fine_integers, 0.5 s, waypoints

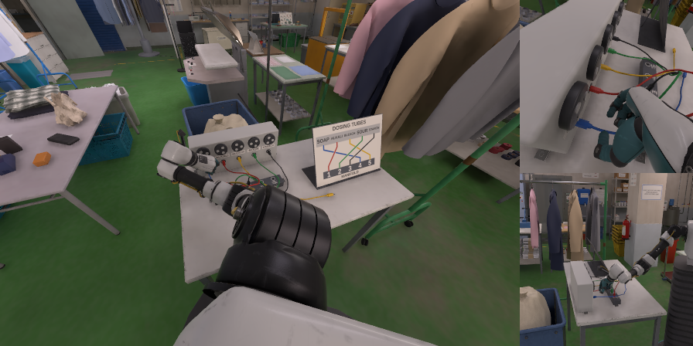R 402 -596 924, 29 -27 -92, -86 -49 -13, 14, tips 17 26 106, 17 67 108, 6 44 74, -10 40 66, -21 39 60. Base. Head -76 46. Camera 15 -84 1512, 17 -67 -72, -97 -25 1
40156,-59576,92368,25757,-15425,6070,1437,1718,2612,10603,1731,6734,10806,647,4363,7404,-974,4008,6636,-2108,3933,5976,0,0,0,-13205,8012

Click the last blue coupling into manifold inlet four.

42011,-55666,95338,30772,-8852,4147,1457,1715,2583,10570,1747,6779,10755,644,4375,7447,-982,4038,6556,-2170,3944,5928,-2,7,2,-13197,8012
